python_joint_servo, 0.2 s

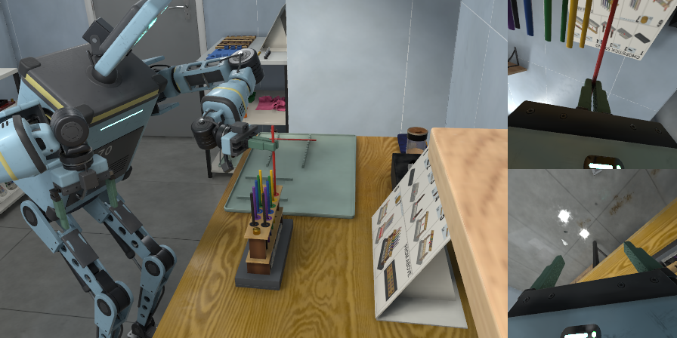R joints 141 74 -86 129 -73 103 -108, 379 -329 233, 0 0 -100, 25 97 0, 110. L joints 137 21 -112 113 5 -88 111, 638 60 288, 100 0 0, 0 100 0, 6. Torso joints 323. Base. Camera 1217 -954 804, -48 76 -45, 86 51 -5
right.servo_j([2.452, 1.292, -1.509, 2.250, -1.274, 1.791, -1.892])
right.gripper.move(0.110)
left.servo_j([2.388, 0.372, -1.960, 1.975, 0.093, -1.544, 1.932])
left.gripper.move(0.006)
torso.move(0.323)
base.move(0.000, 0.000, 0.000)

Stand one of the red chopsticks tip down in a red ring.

right.servo_j([2.458, 1.290, -1.505, 2.249, -1.268, 1.796, -1.891])
left.servo_j([2.352, 0.359, -1.999, 1.964, 0.048, -1.557, 1.970])
left.gripper.move(0.000)
torso.move(0.321)
